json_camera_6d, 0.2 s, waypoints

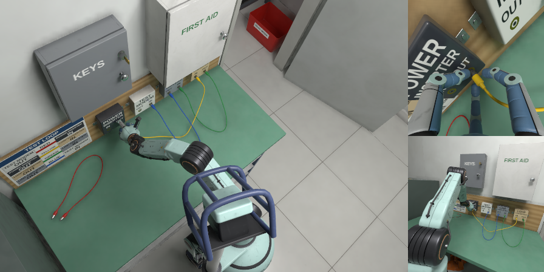R -408 -51 1705, -49 -42 76, 42 65 63, 27, tips 0 -21 146, 19 10 146, -20 10 146. Base. Camera 1677, 13 -44 -89
{"arm": {"position": [-0.408, -0.051, 1.705], "rotation": [0.760, -0.635, 0.139, 0.424, 0.647, 0.633], "gripper": 0.027, "thumb": [0.000, -0.021, 0.146], "index": [0.019, 0.010, 0.146], "middle": [-0.020, 0.010, 0.146]}, "base": [0.000, 0.000, 0.000]}

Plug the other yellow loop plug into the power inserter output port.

{"arm": {"position": [-0.406, -0.047, 1.707], "rotation": [0.763, -0.631, 0.142, 0.362, 0.598, 0.715], "gripper": 0.030, "thumb": [0.000, -0.023, 0.147], "index": [0.020, 0.010, 0.146], "middle": [-0.020, 0.012, 0.146]}, "base": [0.000, 0.000, 0.000]}
